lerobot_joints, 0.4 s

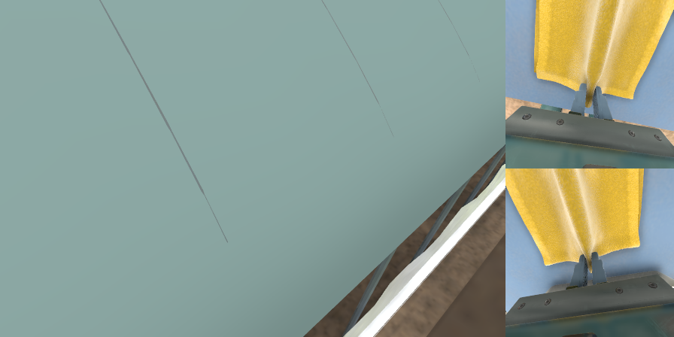R joints 95 7 -103 75 100 -81 -117, 489 14 69, -3 0 -100, -5 100 0, 9. L joints 82 16 -88 120 81 -94 106, 310 1 69, 5 0 -100, 6 -100 0, 14. Torso joints 328. Base. Camera 1342 -172 1065, -58 48 -66, 62 78 2
{"right_j1.pos": 95.2, "right_j2.pos": 7.3, "right_j3.pos": -102.7, "right_j4.pos": 75.0, "right_j5.pos": 100.0, "right_j6.pos": -80.7, "right_j7.pos": -117.0, "right_grip.pos": 9, "left_j1.pos": 82.1, "left_j2.pos": 16.3, "left_j3.pos": -88.3, "left_j4.pos": 120.0, "left_j5.pos": 80.6, "left_j6.pos": -93.9, "left_j7.pos": 106.4, "left_grip.pos": 13, "t1.pos": 327.7, "forward.pos": 0.0, "left.pos": 0.0, "turn_left.pos": 0.0}

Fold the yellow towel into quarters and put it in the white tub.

{"right_j1.pos": 96.7, "right_j2.pos": 7.5, "right_j3.pos": -101.3, "right_j4.pos": 75.2, "right_j5.pos": 100.9, "right_j6.pos": -82.7, "right_j7.pos": -117.0, "right_grip.pos": 5, "left_j1.pos": 83.8, "left_j2.pos": 16.1, "left_j3.pos": -86.1, "left_j4.pos": 120.2, "left_j5.pos": 83.3, "left_j6.pos": -95.6, "left_j7.pos": 106.7, "left_grip.pos": 7, "t1.pos": 327.6, "forward.pos": -0.1, "left.pos": 0.0, "turn_left.pos": 0.0}
